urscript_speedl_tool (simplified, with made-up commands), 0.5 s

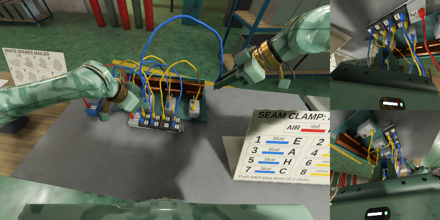R 181 273 330, -52 82 24, -40 1 -91, 14. L -78 363 318, 46 81 36, -61 -1 79, 14. Base. Head 0 52. Camera 571, 0 78 62, 100 0 0

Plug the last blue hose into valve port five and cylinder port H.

right: speedl(in_tool([0.065, -0.149, 0.181, 0.00, 0.00, 0.00]), a=5)
right: rq_move(255)
left: speedl(in_tool([0.033, -0.069, 0.136, -0.26, -0.01, -0.38]), a=5)
left: rq_move(255)
set_base([0.000, 0.000, 0.000])
set_head([0.00, 0.00])
